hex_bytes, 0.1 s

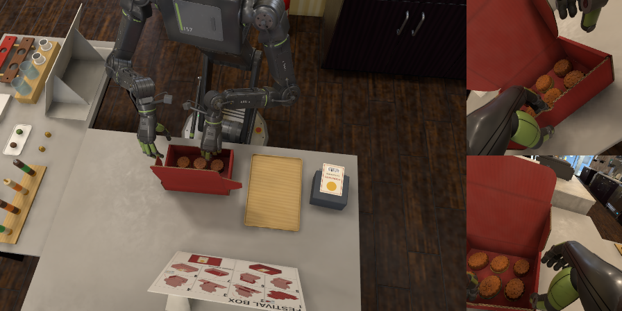R -290 1088 566, 33 93 -12, -35 0 -94, 57, tips 15 11 124, 21 83 125, 4 83 126, -12 83 121, -27 85 109. L -137 1191 592, -1 100 -2, 19 2 98, 14, tips 15 -32 124, 24 -61 125, 8 -61 125, -10 -41 57, -22 -40 54. Base. Camera 2011, -3 90 43, 100 4 0

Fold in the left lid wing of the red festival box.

800800800800800800670800800800800800800800800800800800800800800800800800800800800800CA480183180D8007C77FF8057C88097F37F7825800800800800800800
